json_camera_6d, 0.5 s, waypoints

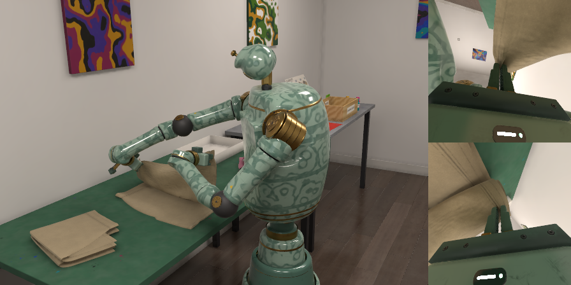R -355 102 2017, 19 25 95, -78 -55 30, 7. L -21 59 1812, 52 -5 85, -85 -11 51, 4. Base. Camera 764, -3 -96 -27
{"right": {"position": [-0.355, 0.102, 2.017], "rotation": [-0.597, 0.797, -0.092, -0.780, -0.549, 0.300], "gripper": 0.007}, "left": {"position": [-0.021, 0.059, 1.812], "rotation": [-0.072, 0.993, 0.097, -0.850, -0.112, 0.515], "gripper": 0.004}, "base": [0.000, 0.000, 0.000]}

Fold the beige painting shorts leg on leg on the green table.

{"right": {"position": [-0.349, 0.092, 2.024], "rotation": [-0.574, 0.818, -0.040, -0.786, -0.537, 0.305], "gripper": 0.008}, "left": {"position": [-0.007, 0.035, 1.831], "rotation": [-0.015, 0.980, 0.197, -0.854, -0.115, 0.507], "gripper": 0.000}, "base": [0.000, 0.000, 0.000]}
